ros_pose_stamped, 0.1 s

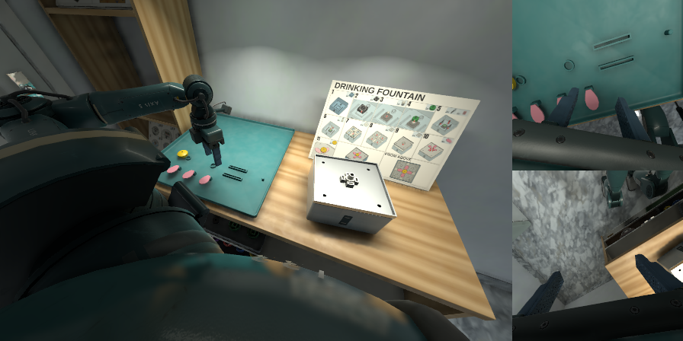R 295 -294 320, 0 0 -100, 0 100 0, 110. L 300 451 111, -1 0 -100, -15 -99 1, 57. Base. Head 43 46. Camera 88 56 480, 51 48 -71, 69 -73 0
right_pose: {position: {x: 0.2948, y: -0.2941, z: 0.3204}, orientation: {x: 0.001, y: 1.000, z: 0.001, w: 0.000}}
right_gripper: {position: 0.1100}
left_pose: {position: {x: 0.2999, y: 0.4508, z: 0.1112}, orientation: {x: 0.997, y: -0.075, z: -0.003, w: 0.003}}
left_gripper: {position: 0.0570}
base: {forward: 0.0000, left: 0.0000, turn_left: 0.000}
head: {pan: 0.757, tilt: 0.795}

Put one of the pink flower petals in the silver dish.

left_pose: {position: {x: 0.2726, y: 0.4989, z: 0.1064}, orientation: {x: 1.000, y: -0.015, z: -0.004, w: 0.002}}
base: {forward: 0.0000, left: 0.0001, turn_left: 0.000}
